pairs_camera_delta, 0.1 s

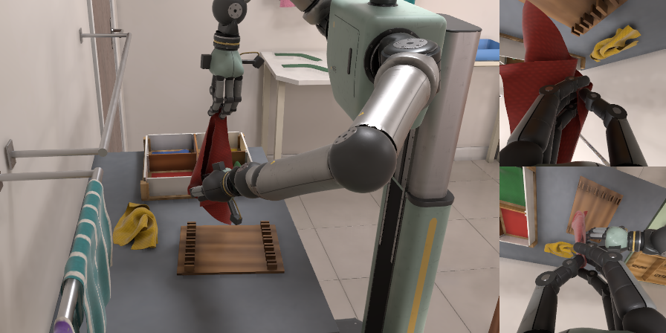R -69 -134 1256, -10 91 39, 46 39 -79, 0, tips 0 -7 145, 23 -4 145, 0 11 149, -23 -4 144. L -123 56 1310, -55 12 82, -79 25 -56, 0, tips 0 4 146, 23 1 145, 0 -11 149, -23 1 145. Base. Camera 800, 3 -90 -44

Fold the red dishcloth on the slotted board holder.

R: position x=-1 y=+0 z=+0 rotation rx=+0.2 ry=-2.0 rz=-1.0 thumb thumb_x=+0 thumb_y=+10 thumb_z=-5 index index_x=+0 index_y=+0 index_z=+0 middle middle_x=+0 middle_y=-12 middle_z=-5 ring ring_x=+0 ring_y=+0 ring_z=+0 | L: position x=+0 y=-2 z=-7 rotation rx=-1.2 ry=+1.3 rz=-0.6 thumb thumb_x=+0 thumb_y=-11 thumb_z=-5 index index_x=+0 index_y=+0 index_z=+0 middle middle_x=+0 middle_y=+11 middle_z=-4 ring ring_x=+0 ring_y=+1 ring_z=+0 | base forward=+0 left=+0 turn_left=+0.0
